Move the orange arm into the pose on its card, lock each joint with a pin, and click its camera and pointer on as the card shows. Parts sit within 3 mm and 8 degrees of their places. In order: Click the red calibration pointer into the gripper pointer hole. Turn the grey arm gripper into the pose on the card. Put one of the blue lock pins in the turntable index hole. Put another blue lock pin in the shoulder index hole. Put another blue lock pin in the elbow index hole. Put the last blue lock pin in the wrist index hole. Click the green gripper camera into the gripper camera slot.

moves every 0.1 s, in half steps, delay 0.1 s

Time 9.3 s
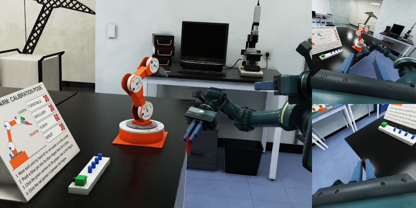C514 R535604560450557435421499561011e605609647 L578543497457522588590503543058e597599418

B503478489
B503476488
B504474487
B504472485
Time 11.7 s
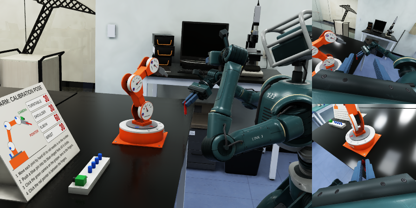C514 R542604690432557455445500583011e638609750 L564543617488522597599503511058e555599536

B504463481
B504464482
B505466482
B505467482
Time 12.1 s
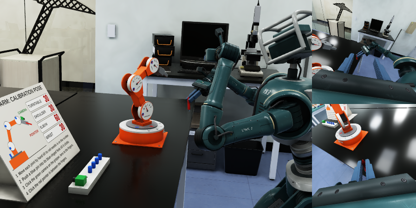C514 R549604712429557459450500587011e647609766 L565543638494522597600504505058e552599558

B504468483
B504469484
B504471485
B504473486
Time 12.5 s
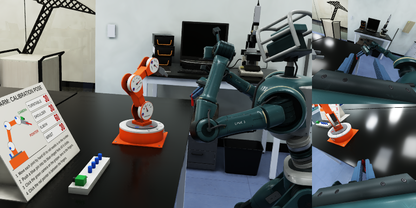C514 R555604732427557463454500589011e656609780 L568543656499522598600504500058e550599577

B503475487
B503476487
B503477488
B503479489
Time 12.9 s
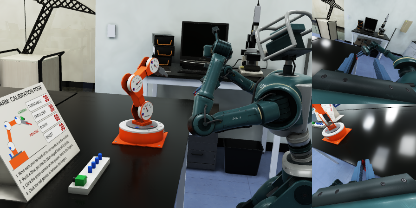C514 R560604747426557466458500591011e663609791 L570543671503522598600504496058e549599592

B502482490
B502484492
B502486493
B502488494
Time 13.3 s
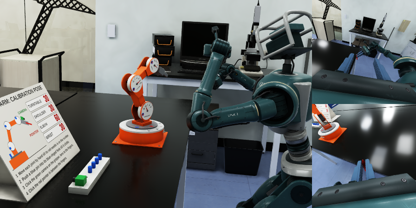C514 R565604757425557468461500592011e668609798 L572543681506522597600504493058e549599602

B502491495
B501493496
B501494497
hold
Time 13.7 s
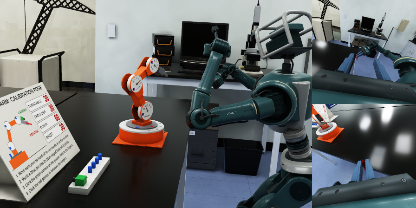C514 R567604762424557469462500593011e671609801 L573543686507522597600503492058e549599607

hold
hold
hold
hold
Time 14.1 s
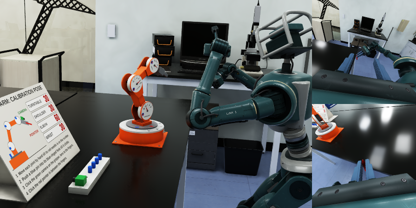C514 R567604763424557469462499593011e671609801 L573543687507522597600503492058e549599607

hold
hold
E503500
E520498
E548495
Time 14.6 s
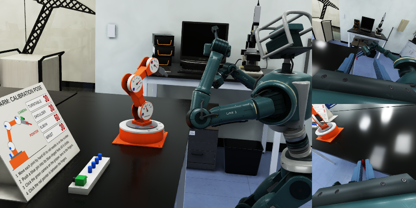C514 R567604763424557469462500593011e671609801 L574543687507522597600503492058e549599607

E581491
E611488
E633485
E645484
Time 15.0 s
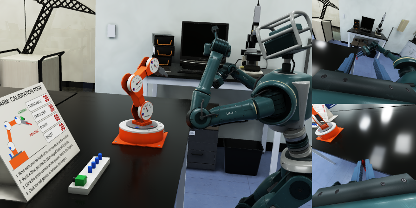C514 R567604763424557469462500593011e671609801 L574543687507522597600503492058e549599607

E644484
E632485
E609488
E578491
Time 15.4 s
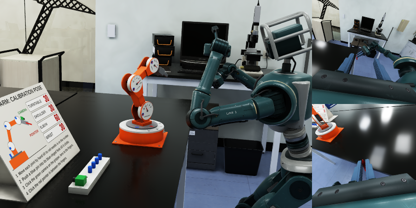C514 R567604763424557469462500593011e671609801 L574543687507522597600503492058e549599607

E544495
hold
hold
hold
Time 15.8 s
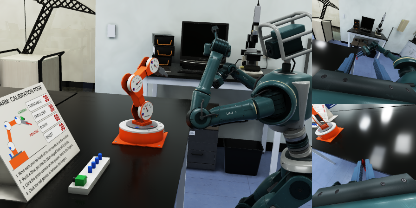C514 R567604763424557469462500593011e671609801 L574543687507522597600503492058e549599607

hold
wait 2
Le502494488
Le508480455
Le515470427
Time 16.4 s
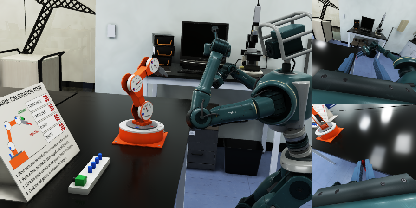C514 R567604763424557469462500593011e671609801 L574544687507522597600503492058e550597602

Le520464422
Le525458425
Le528456432
Re500498500 L500498498500500502500e529458440
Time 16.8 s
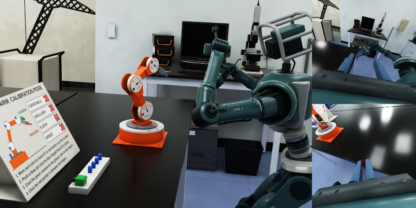C514 R567604763424557469462500593011e671608801 L574543687507522597600503492058e555588586

Re500502500 L500500498e529460448
Le531460453
Le529462460
Le528464466
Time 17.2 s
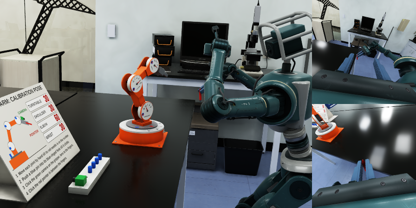C514 R567604763424557469462500593011e671609801 L574544687507522597600503492058e562579576

Le528466470
Le524470478
Le524470480
L500500500e524472480
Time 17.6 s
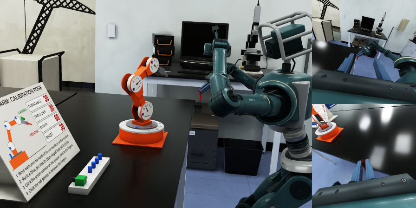C514 R567604763424557469462500593011e671609801 L573544687507522597600503492058e567572570

Le523472484
Le518478489
hold
hold
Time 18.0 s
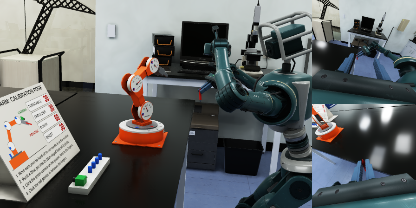C514 R567604763424557469462500593011e671609801 L574543687507522597600503492058e571567568

hold
L475500483500498490500
L445498466498492479500
L426500457497488473500
